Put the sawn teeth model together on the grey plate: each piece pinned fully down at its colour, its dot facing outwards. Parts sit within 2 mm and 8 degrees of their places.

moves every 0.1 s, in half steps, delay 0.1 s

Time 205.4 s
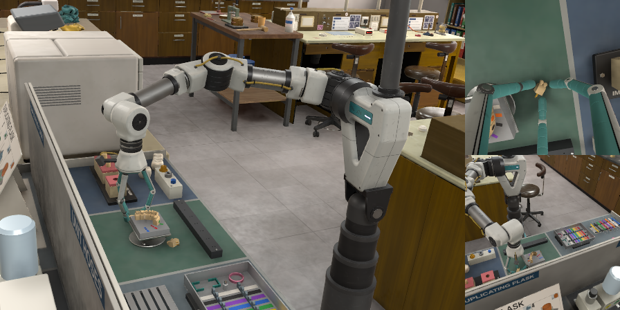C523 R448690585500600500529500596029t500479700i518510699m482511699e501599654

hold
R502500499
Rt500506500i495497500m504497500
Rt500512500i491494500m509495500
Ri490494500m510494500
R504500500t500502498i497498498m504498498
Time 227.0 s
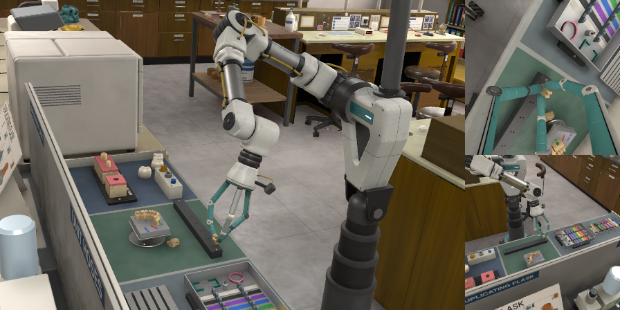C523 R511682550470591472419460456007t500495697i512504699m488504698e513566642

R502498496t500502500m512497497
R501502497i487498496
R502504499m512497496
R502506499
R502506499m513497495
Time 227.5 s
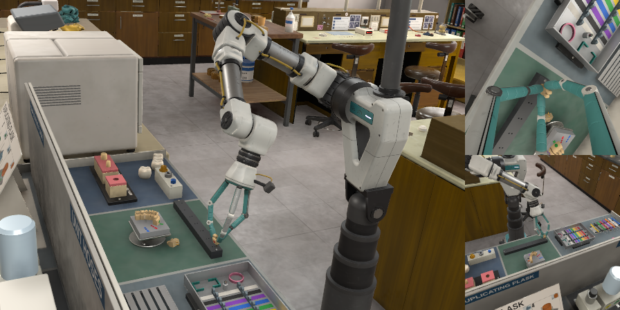C523 R511682550472591469420460456007t500495697i512503699m488504699e512566643

R502506499
hold
Rm513497496
hold
Rt500501500
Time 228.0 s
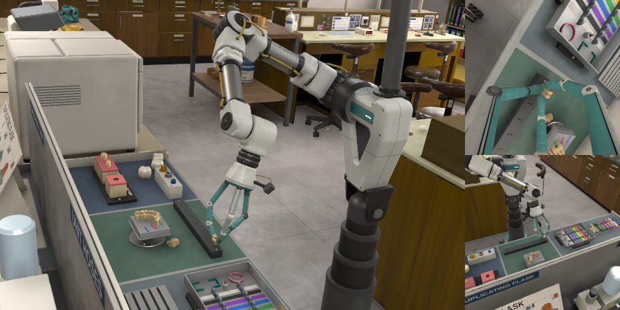C523 R510682550472591469420460456007t500495697i512504699m488505699e512566643

hold
Ri487498496
R504502500
R504500500
R503496501
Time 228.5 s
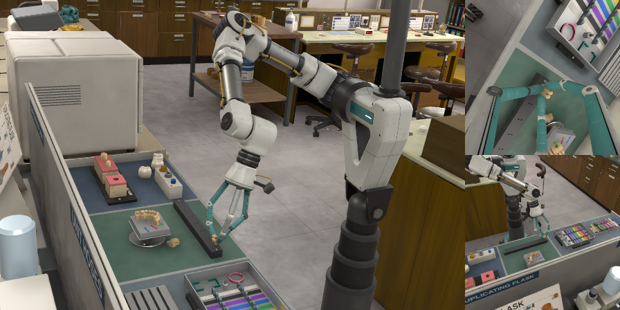C523 R510682550472591469420460456007t500496697i512505699m488505699e512566643

R500492500499500503500
R498492501498500504500
R497494499495498503500m514497495
Ri486497495
R500500500
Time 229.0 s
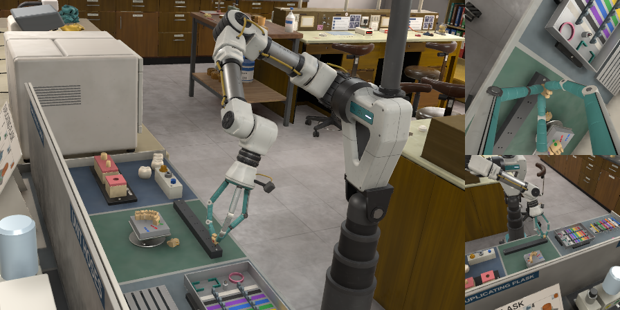C523 R510681550471590468420458456007t500495697i512504699m488505699e512566644

R502504499t500500499
R503506498
R503508498i487498496
R502506499t500500501
R502506499
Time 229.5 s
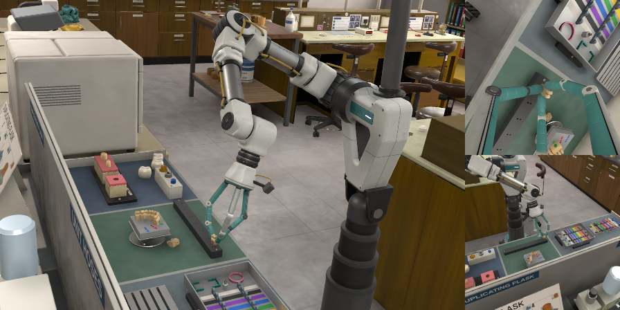C523 R510682550471590467421458456007t500495696i512504699m488505699e512566644

hold
hold
R502500499
R502496499501500502500
R502494499
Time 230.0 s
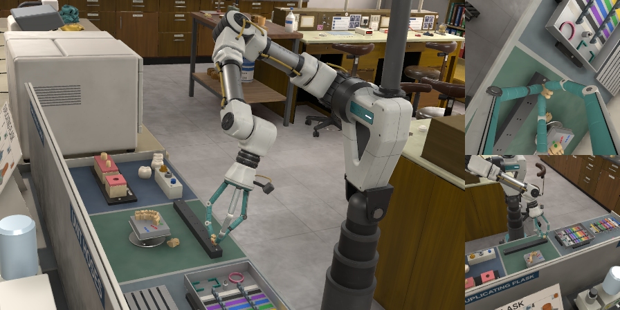C523 R510682550471590467421458456008t500494697i512505699m489505699e512566644

R503492501500500504500
R503494501500498507500
R503496501499498510500
R503498501499498510500
R501500502499500510500
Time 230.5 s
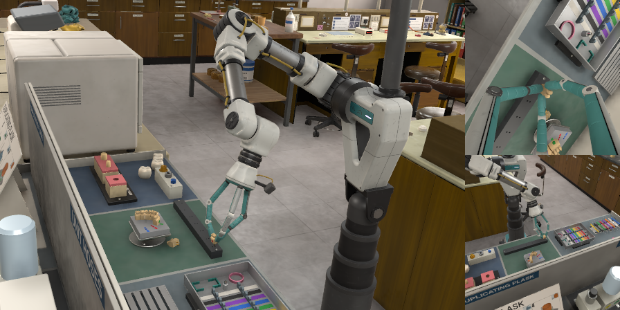C523 R509682550468588466423455455008t500494697i512504699m488505699e513565643

hold
R503502501
R503504498
R503508498
R502508499
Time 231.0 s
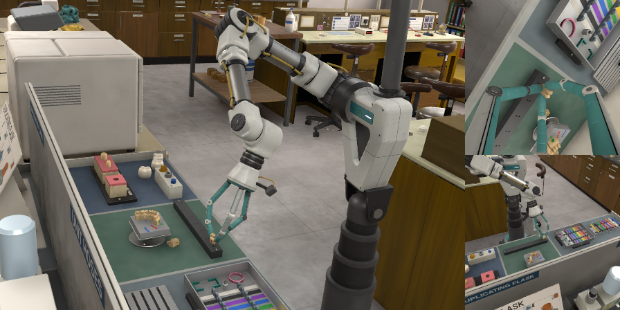C523 R509682550465587466424452456008t500494697i512504699m489505699e513564642

R502506499
Rm514497496
hold
hold
R502500499
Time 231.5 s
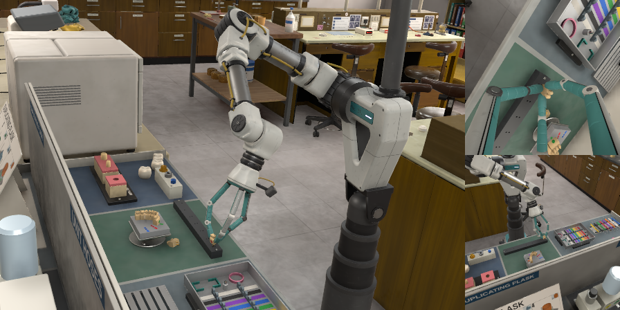C523 R509683550464587466424452456008t500494697i512505699m489506699e513565641

R502498499
R502494499
R503492498
R504492500498498501500i486498496
R506494499499498503500
R504498500t500503499i488495496m511495496
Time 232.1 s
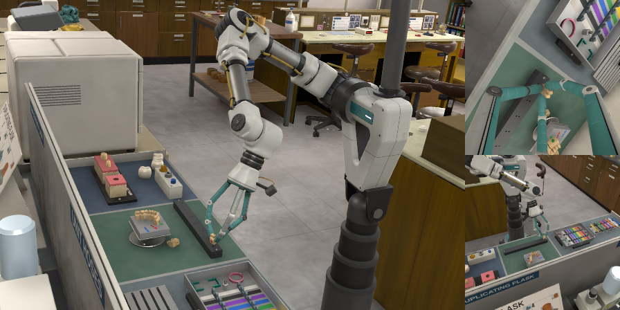C523 R509682550465587466424452456008t500494697i512505699m489506699e513564642

R503502498
R502506499
R502508499t500502499i488497496m512496496
R502506499
R503506498
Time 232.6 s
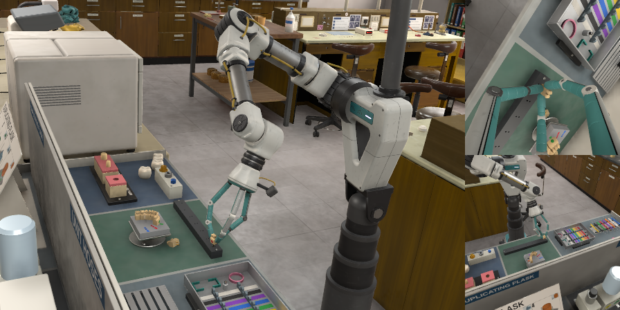C523 R509682550464587465425451455007t500495697i512504699m488505699e513564641

R502506499
R502506499m513496496
hold
hold
R502500499i487498496
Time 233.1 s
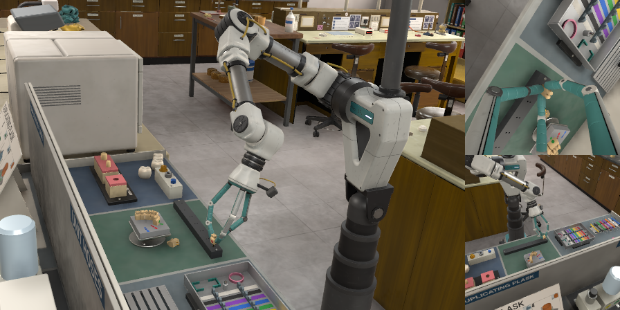C523 R510683550464586465425451455007t500496697i512504699m488505699e513565641

R501496497m513497496
R501492497e502494503
R501492497e502494503
R502492496e503494501
hold
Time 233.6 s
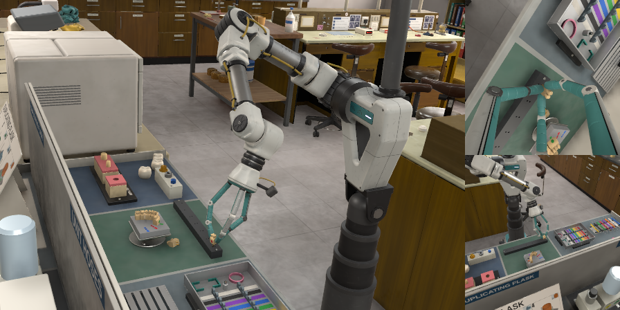C523 R509682550464587465425451455007t500496697i511504699m488505699e514564641

R503498498
R503502498
R502506499t500501500
R502508499t499500500
R502508499m514497495
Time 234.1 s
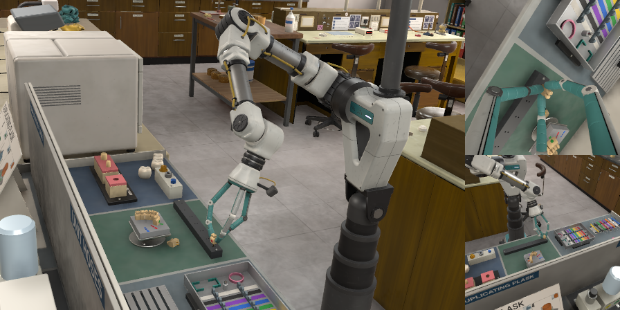C523 R509682550464587465425451455007t500496697i511504699m488505699e514564641

hold
Ri487499496
Rm513498496
R502504499
hold
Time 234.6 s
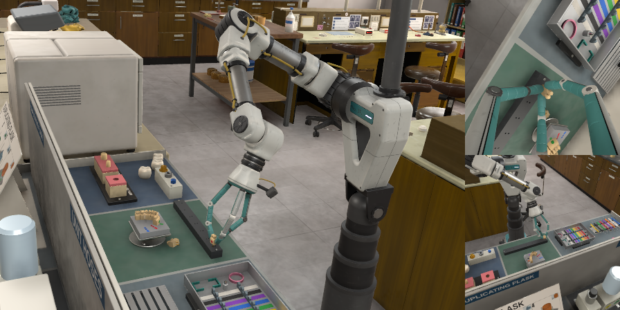C523 R509683550464586465425451455007t500495697i512504699m489505698e514564641

hold
R502500499
R502496499
R502492499
R503492501
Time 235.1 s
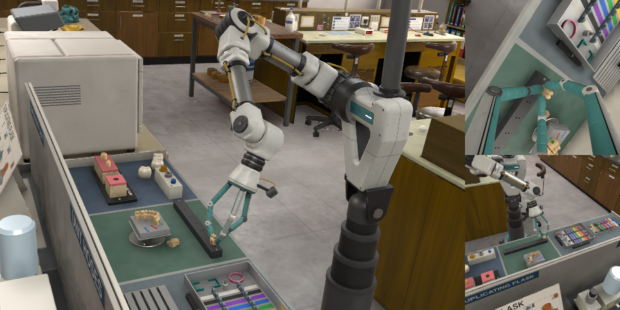C523 R509683550464587465425451455007t500495697i512504699m489505699e514564641

R505492501i486498495
hold
R505498501t500499500
R503502501i486499496
R503506501t500502499i488496496m511495496
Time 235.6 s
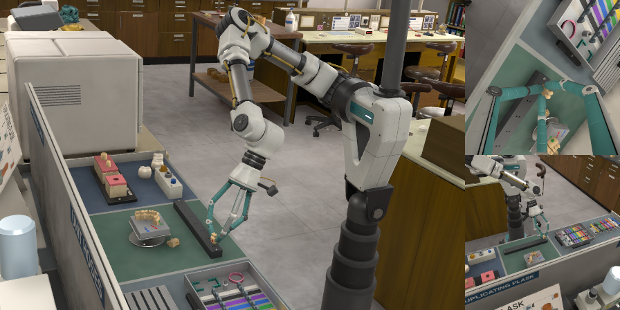C523 R510682550464587465425451455007t500495697i512504699m488505699e514564641

R502508499
hold
R502506499m512496496
hold
Rt500501500
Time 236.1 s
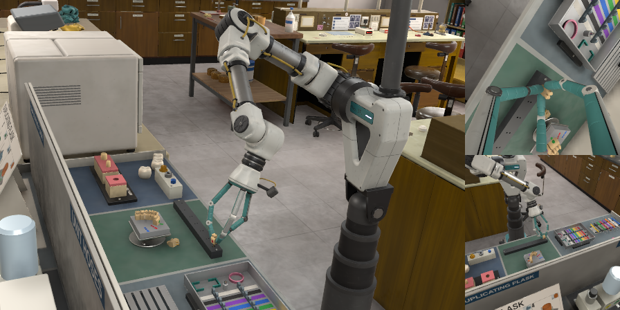C523 R510683550464587465425451455007t500495696i511503698m488504698e514564641

hold
Rm512497496
Ri488497496
hold
R501502497
R501498497
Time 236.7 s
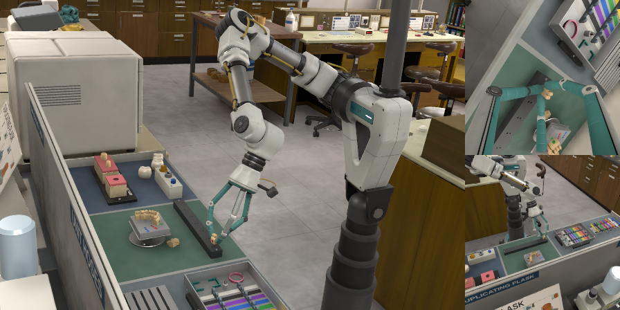C523 R510683550464586465425451455006t500496696i511503698m488504698e514564641

R501494497
R501492497
R502492499501502502500i488498496
R502494499501504502500
R502496499504506502500
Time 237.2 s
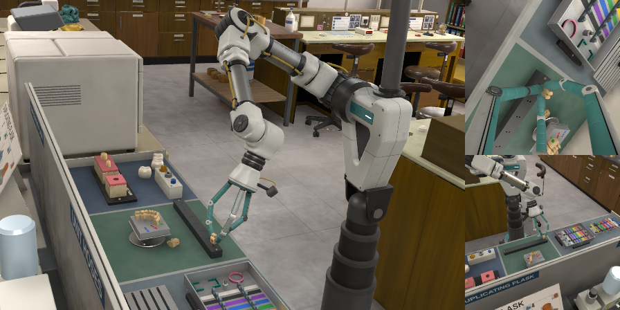C523 R510682550464587466425451455007t500495697i511503698m488504698e514564641

hold
R502500499m512498496
hold
R503504501
R503506501
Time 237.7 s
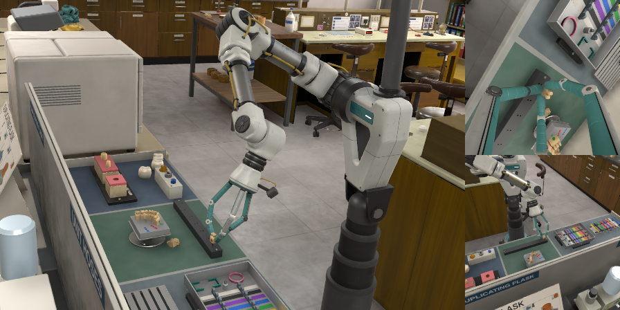C523 R509682550462587468425451457007t500495697i511503698m488504698e514563639

R503508498
R503506498i487499496
R503504498
hold
Rm513498496
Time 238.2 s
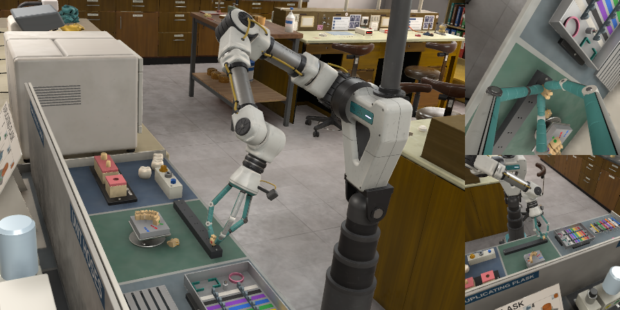C523 R509684550462587468425451457007t500496697i511504698m488504698e514564639

hold
hold
R503502498502506503500
R506504494506510506500
R507506491507514508500
R508508490510516508500i491499497m510499497
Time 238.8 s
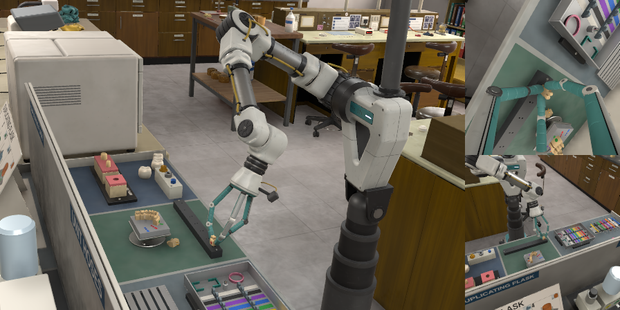C523 R509684550460587470424450458007t500496697i511504698m488504698e515564637

R506504494508512502500i497500499m503499499
R502500496508506498500t500499500i501500500m499500500
R498496497509502488500t500498500i501501500m499501500
R496496498513502478500t500497500i501501500m499501500
R494492494516500468500t500497500i502502500m498502500
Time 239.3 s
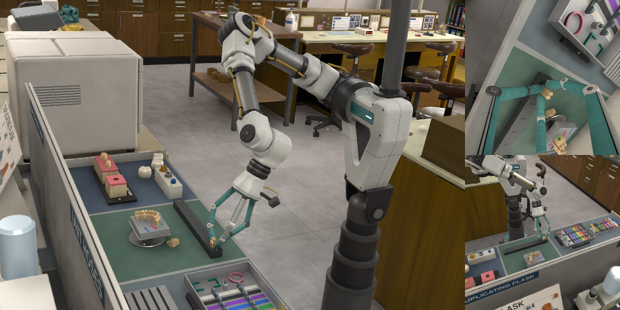C523 R510685550458588477422452460009t500495697i513504699m487504699e516565631

R494492494520500460500t500493501i504503500m496503500
R493492492520500460500t500491502i504504500m496504500
R494492494518500464500t500491502i502503500m499503500
R497494495513498474500t500494502i500502501m500502501
R498492497508500482500i499500501m502500501
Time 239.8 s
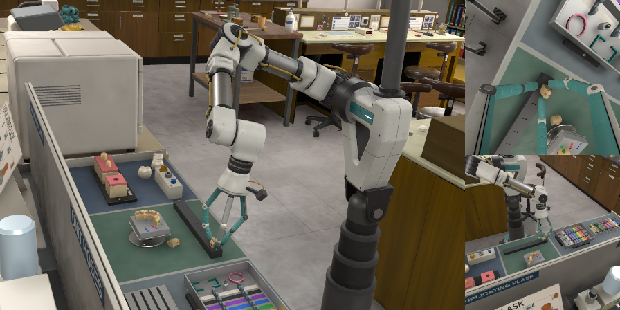C523 R509685550482598491412480456024t500483699i517509699m483509699e511574635

R499484498505506488500t500503499i496499499m503498499
R498472497504518491500t500501500i499500500m501500500e501496502
R496462498503536489500t500499500e504488500
R492460498502554487500t500498501
R489470497502566485500
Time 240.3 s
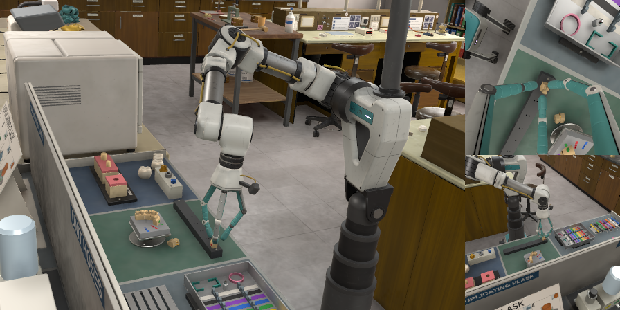C523 R509681550491599495407490466023t500482699i516509699m485509699e510576636

R486482496504570484500
R491492496504558486500
R494496497504542491500
R499498498501524495500
R502498499502512499500
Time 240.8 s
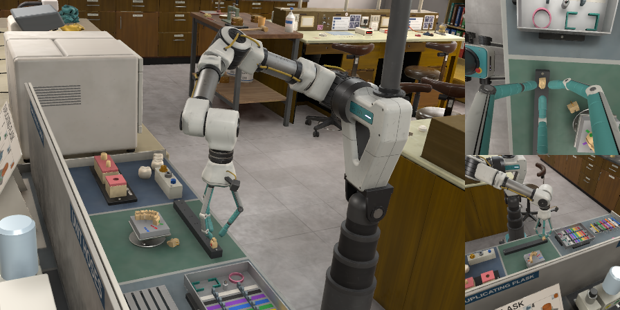C523 R507678550499600499400499504024t500482699i516509699m484509699e510576635

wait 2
R503498498500500500500
hold
R502500499
R502502499
R503510501
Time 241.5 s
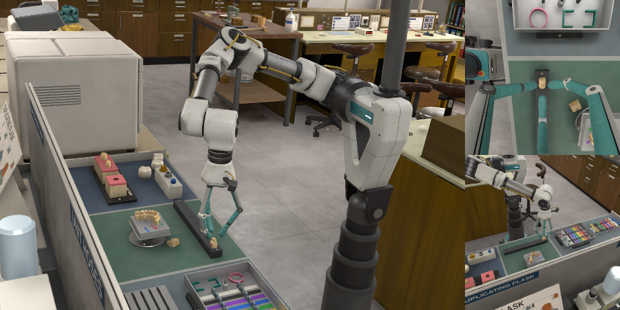C523 R507678550500600500400500508024t500482699i516509699m484509699e510576634

R503518501
R503524501499500498500
R503526501
R502524499e496514498
R502518499
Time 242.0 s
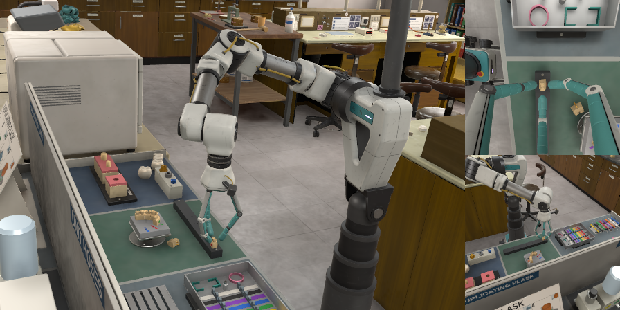C523 R507682550501600499400501508024t500482699i516509699m484509699e509579634

R503512498
hold
hold
hold
Rt500505500i496497500m504497500
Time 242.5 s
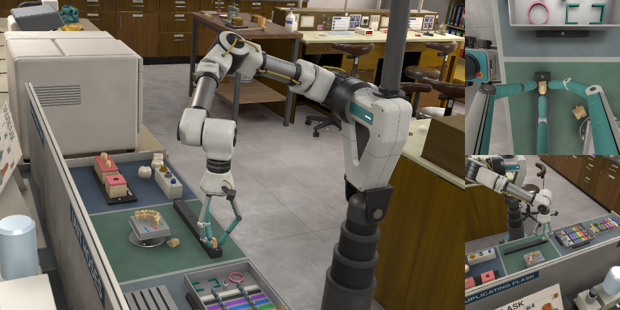C523 R507684550501600499400501508024t500482699i516509699m484509699e509579634

hold
R502500499t500505500i496497500m504497500
Rt500505500i495498500m504498500
Rt500501500i499500500m504498500
Rm504498500
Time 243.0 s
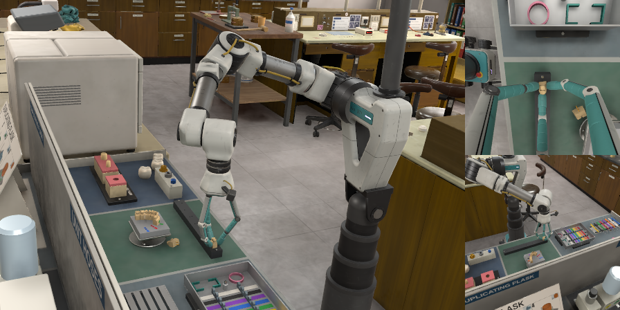C523 R507685550501600499400501508013t500487700i512507700m490506700e509580634

Rt500499499i500500499m504498500
Rm505497500
Rt500506498i493496498m505497498
Rt500511497i488492496m510495495
Ri488492496m510495495
hold
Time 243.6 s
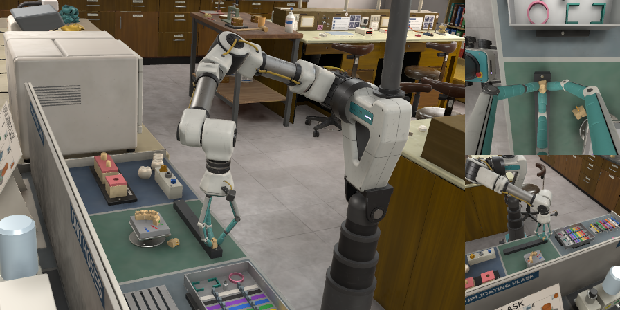C523 R507685550501600499400501508009t500488699i511507699m494503699e509580634

Ri489492495m509495496
hold
Rt500509497i488492495
Rm510495495
Rt500510497i488491495
hold
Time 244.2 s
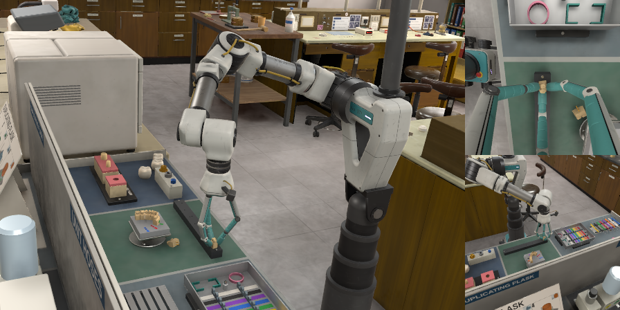C523 R507685550501600499400501508008t500488699i510507699m495503699e509580634

Rm510494496
Ri487490495
Rt500511496i487490494m511494495
R503486498
R502470499500502500500i487490494
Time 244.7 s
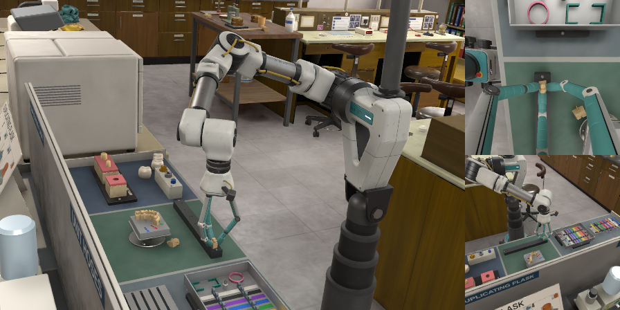C523 R507685550501600499400501508007t500488699i510507699m495503699e509580634

R500442500500508500500t500511496i486489494
R497424502500518500500t500512496m512494495
R491422501502536499500
R484438500502556499500i485489493m512493495e513464506
R475460501502580499500e511474498
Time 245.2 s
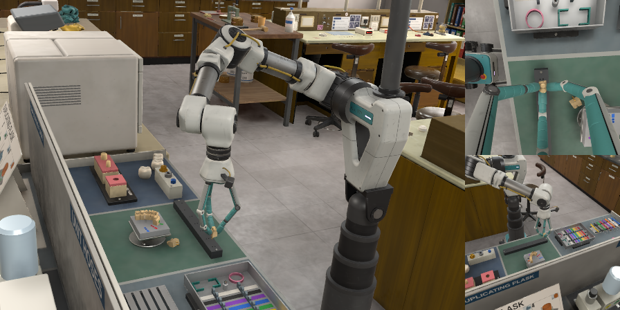C523 R506675550501600499401501516007t500489699i510507699m495503698e510575636

R467480503503598498500e510480494
R463492504504612500500e509486492
R461498505504618500500e510486489
R460498503503622501500e501500495
R461496505503624501500e496508498
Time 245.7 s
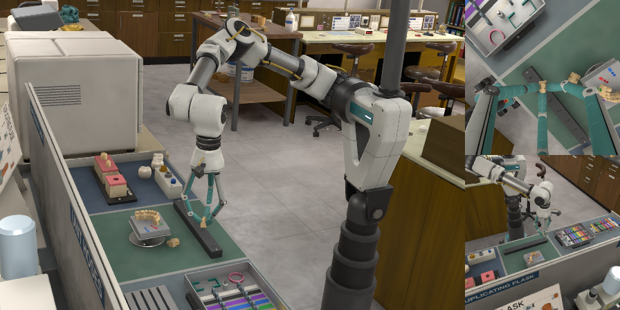C523 R500670551502600500431501573007t500489699i510508699m495503698e512570635

R461498505503624501500i486488493m512494495e493516500
R459498506503624501500e490522499
R459498506504624502500e490524499
R461498505504626502500e490524499
R461498505504626502500e492520495
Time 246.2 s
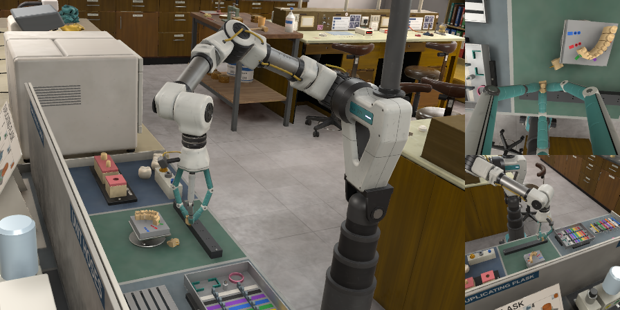C523 R491670552502600501509499600007t500489699i510507699m495503698e512572635

R461500505505624501500e491526493
R458498504505624501500e494524490
R460500503504624502500e491528493
R461498505504624502500e492524495
R461498505504624502500i486487494m511494496e493524492
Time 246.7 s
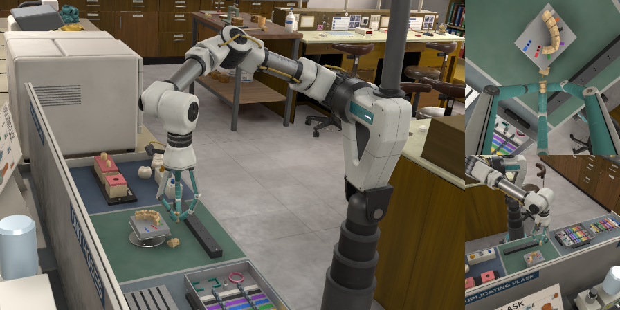C523 R484670553503600502576497565007t500489699i510507699m495503698e510576634

R459496506505624504500e493528488
R461498505506626503500
R460498503506626503500
R461498505505624504500e495528484
R463498504505622504500e496530481
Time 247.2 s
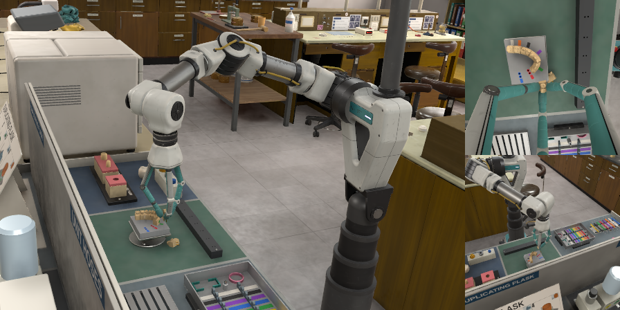C523 R474670554503600503597498476007t500489699i510507699m495503699e509580632

R464500505505618504500e495532484
R467498503505606504500e495532484
R472498503504590502500
R480500502504566502500i486487493
R488506503501546502500
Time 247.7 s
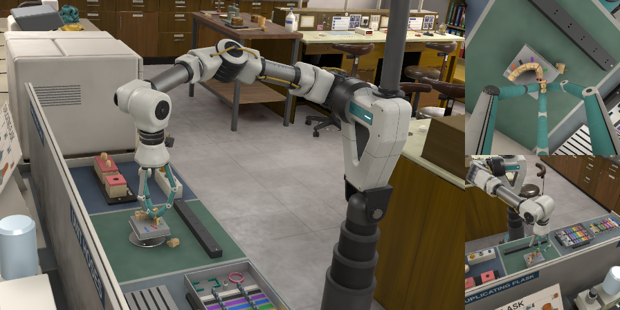C523 R467670555504600504552501415007t500489699i510507699m495503699e509585630

R496510500501526502500
R500510500
hold
R502502499
hold
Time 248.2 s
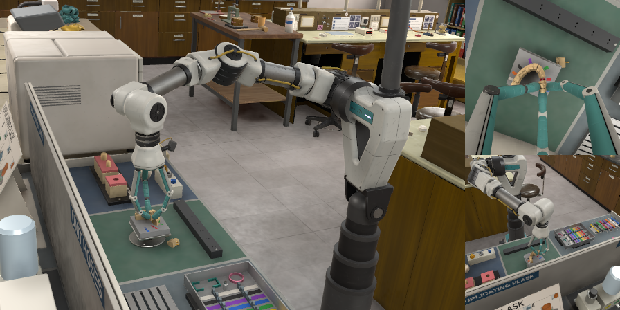C523 R465672556504600504534502406007t500489699i510507699m495503699e508587629

hold
hold
R503500498502500499500
R504502500503500498500
R503508501508500493500m510495496
R503510501509500492500i485486492
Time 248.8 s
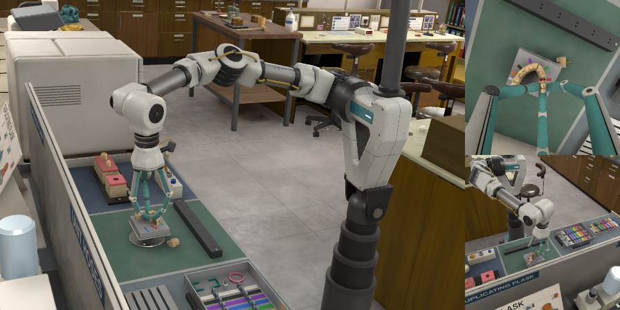C523 R465673556504600505533503406007t500489699i510507699m495503699e509587628

R502510499509502492500
R503508498509502495500
R504506500
R504506500502500499500
R504508500t499509497i490489495m506497497
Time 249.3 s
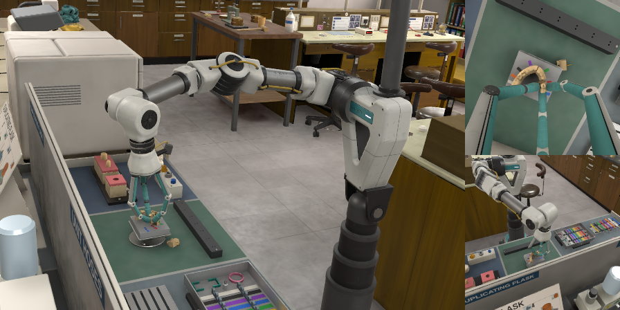C523 R465675556509599510533507406007t500489699i510507699m495503699e510592622

R504512500t499509497
R504512500t499509497
R504512500t499511496i488488494m507496497
Rt499512496i487487493m509495497
Rt499514496i486487493m510495497
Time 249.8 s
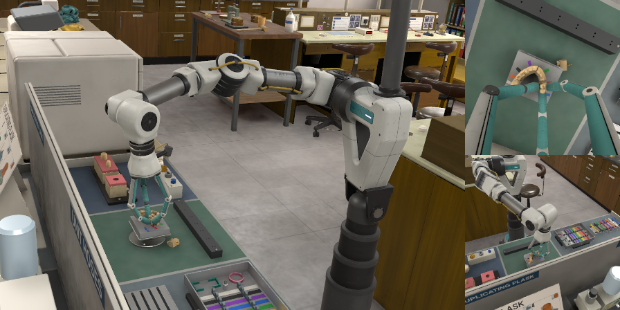C523 R465676556509599510533506406007t500488699i510507699m495503698e510593622

Rt499514495
Rt499514495
Rt499514495m510495496
hold
R505508501499500503500t499519493i479482489m518491492
R507510500499500505500t499522491i476480487m521489490
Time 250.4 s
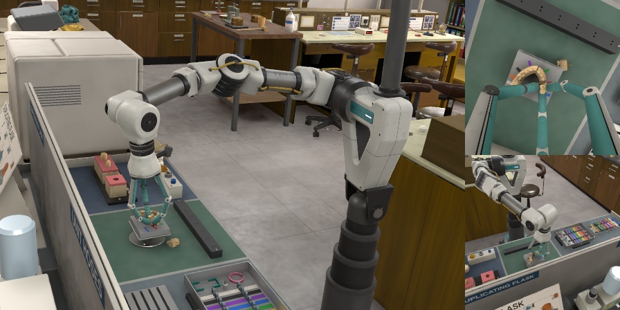C523 R465676556509599510533506406007t500488699i509507698m495502699e510593622

R508514502498502508500t499523491i475480487
R510518501495504512500t499522491m521489490
R510520501495504512500t499522491i476479486
R513520502495504512500
Rt499522492i477477487m519490492
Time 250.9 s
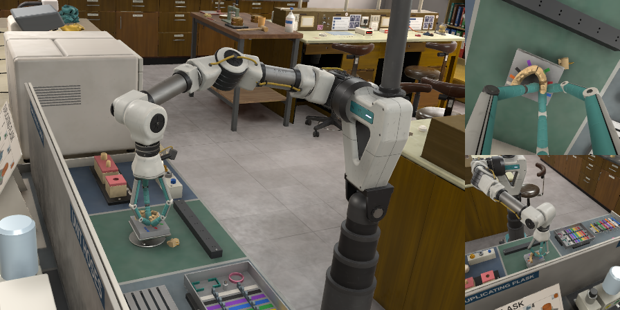C523 R465677556502600507531506405004t500489698i508508698m497502697e509590626

R510510501
R507504500t499522491i479477487
R507500500500500500500
R507498500t500512496i489488495m510495496
Rt500500501i499500500m499500500
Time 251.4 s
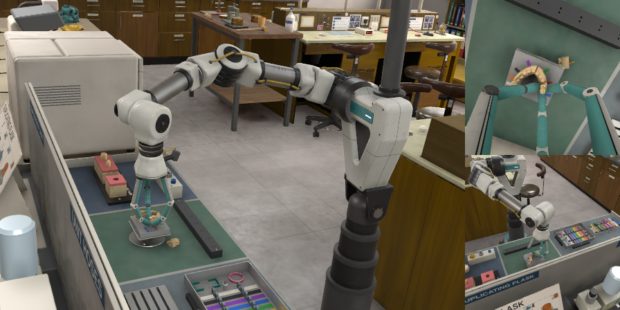C523 R465678556500600506530506405004t500489698i508508697m497501698e508588629

R507496500t500499500i500501500
Rt500499500i501500500m499501500
R504494500t500498499i502500499m499501499
R503488501497498499500
R503476501496498500500m499501500
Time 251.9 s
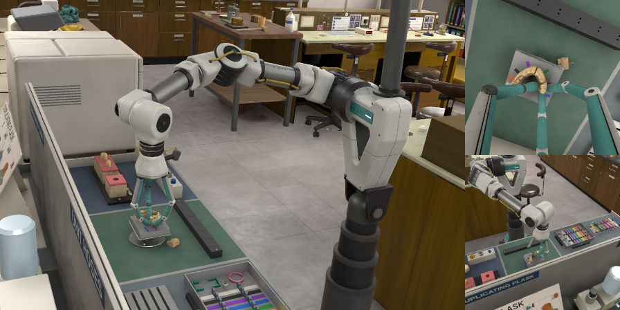C523 R466677556500600506530506405010t500486698i509510698m494502698e508587629

R503464501493496500500i501500500
R504460502493496500500t500501501i502497502m501501502
R505466501493496500500
R506476503495496499500t500502501i500498502m502499501
R509488504t500503500i497498500m504498500
